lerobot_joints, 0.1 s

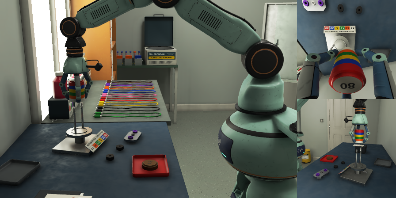R joints 12 46 65 1 65 -56, 620 -135 211, 0 0 -100, 72 69 0, 50, tips 0 -31 146, 29 17 146, -29 17 146. Torso joints 319. Base. Camera 416 1029 516, -5 -96 -26, -100 5 0
{"j1.pos": 12.4, "j2.pos": 46.4, "j3.pos": 65.0, "j4.pos": 1.0, "j5.pos": 64.6, "j6.pos": -56.3, "grip.pos": 35, "thumb_x.pos": 0.0, "thumb_y.pos": -31.3, "thumb_z.pos": 146.1, "index_x.pos": 29.2, "index_y.pos": 16.6, "index_z.pos": 146.0, "middle_x.pos": -28.9, "middle_y.pos": 17.1, "middle_z.pos": 145.9, "t1.pos": 319.3, "forward.pos": 0.0, "left.pos": 0.0, "turn_left.pos": 0.0}

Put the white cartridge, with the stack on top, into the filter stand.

{"j1.pos": 14.9, "j2.pos": 47.1, "j3.pos": 64.4, "j4.pos": 0.9, "j5.pos": 64.6, "j6.pos": -58.8, "grip.pos": 24, "thumb_x.pos": 0.0, "thumb_y.pos": -18.7, "thumb_z.pos": 142.3, "index_x.pos": 13.7, "index_y.pos": 7.9, "index_z.pos": 140.9, "middle_x.pos": -13.7, "middle_y.pos": 7.9, "middle_z.pos": 140.5, "t1.pos": 319.3, "forward.pos": -0.1, "left.pos": 0.0, "turn_left.pos": 0.0}
